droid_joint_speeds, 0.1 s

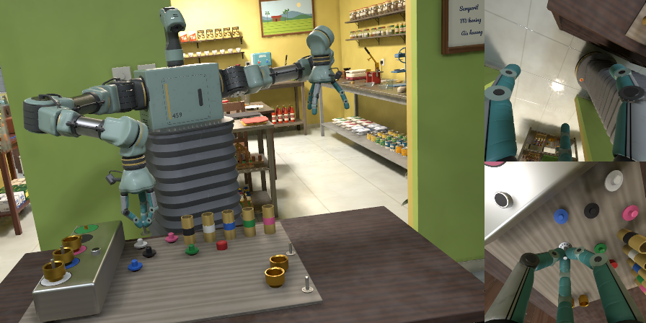R joints 91 51 -103 100 -119 93 104, 499 -294 149, 0 0 -100, -14 99 0, 3, tips 0 -10 146, 8 5 146, -8 4 146. L joints 115 87 -89 124 -130 143 -75, 304 440 338, 0 -1 -100, 53 -85 0, 142, tips 0 82 147, 71 -41 147, -71 -41 147. Torso joints 426. Base. Camera 1654 -521 561, -88 41 -23, 44 89 -10

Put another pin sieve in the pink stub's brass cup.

[0.20, 0.57, -0.01, 0.11, 0.00, 0.13, -0.35, 1.00, 0.000, 0.000, 0.000, 0.000, 0.000, 0.000, 0.000, 0.000, 0.000, 0.00, 0.00, 0.00, 0.00, 0.00, 0.00, 0.00, 0.00, 0.000, 0.000, 0.000, 0.000, 0.000, 0.000, 0.000, 0.000, 0.000, 0.000, 0.000, 0.000, 0.00]
